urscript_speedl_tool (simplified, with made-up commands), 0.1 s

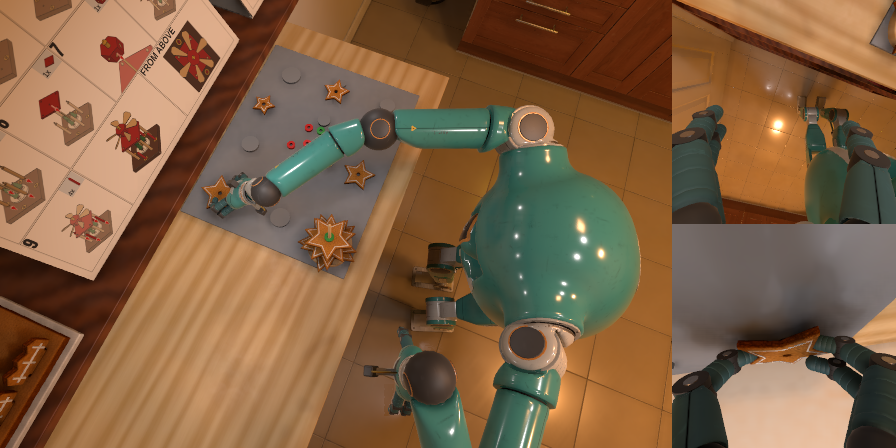R -300 1035 420, -63 73 27, -47 -8 -88, 52, tips 0 -36 139, 12 35 136, -12 30 134. L 141 829 -37, -1 100 -1, 10 1 100, 126, tips 0 75 145, 12 -74 147, -12 -74 147. Base. Camera 1058, 2 95 31, 100 -2 0

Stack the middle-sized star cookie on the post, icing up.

right: speedl(in_tool([-0.026, -0.004, -0.046, 0.00, 0.00, 0.00]), a=5)
right: rq_move(183)
right: set_thumb([0.000, 0.000, 0.000])
right: set_index([0.000, 0.000, 0.000])
right: set_middle([0.000, 0.000, 0.000])
left: speedl(in_tool([0.000, 0.000, 0.000, 0.00, 0.00, 0.00]), a=5)
left: rq_move(0)
left: set_thumb([0.000, 0.000, 0.000])
left: set_index([0.000, 0.000, 0.000])
left: set_middle([0.000, 0.000, 0.000])
set_base([0.000, 0.000, 0.00])
